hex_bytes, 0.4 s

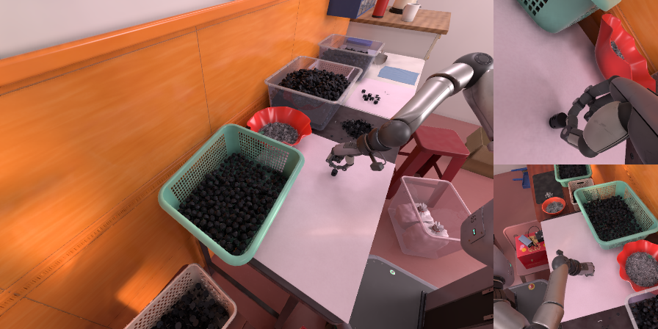R 296 524 497, 0 100 0, -82 0 57, 0, tips 14 33 90, 17 42 91, 5 37 57, -8 35 51. Camera 556, 0 71 70, 100 0 0

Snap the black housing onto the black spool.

7FE806870800800800FFF800800800800800800800800800800800800
